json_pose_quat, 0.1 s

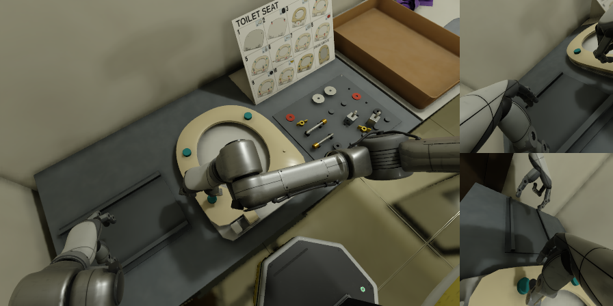R 516 203 66, 0 0 -100, 58 81 0, 21, tips 15 24 123, 17 76 124, 7 47 80, -11 44 71. L 535 455 103, 0 -1 -100, -98 18 0, 83, tips 10 -1 134, 25 -101 135, 7 -101 136, -11 -43 71. Base. Camera 295 226 711, 40 -22 -89, -56 -83 -4
{"right": {"position": [0.516, 0.203, 0.066], "rotation": [0.001, 0.305, 0.952, -0.001], "gripper": 0.021, "thumb": [0.015, 0.024, 0.123], "index": [0.017, 0.076, 0.124], "middle": [0.007, 0.047, 0.080], "ring": [-0.011, 0.044, 0.071]}, "left": {"position": [0.535, 0.455, 0.103], "rotation": [0.002, 0.640, -0.769, 0.002], "gripper": 0.083, "thumb": [0.010, -0.001, 0.134], "index": [0.025, -0.101, 0.135], "middle": [0.007, -0.101, 0.136], "ring": [-0.011, -0.043, 0.071]}, "base": [0.000, 0.000, 0.000]}

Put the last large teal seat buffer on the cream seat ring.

{"right": {"position": [0.514, 0.198, 0.080], "rotation": [-0.001, 0.305, 0.952, 0.000], "gripper": 0.022, "thumb": [0.016, 0.024, 0.123]}, "left": {"position": [0.535, 0.456, 0.102], "gripper": 0.084, "ring": [-0.011, -0.044, 0.071]}}
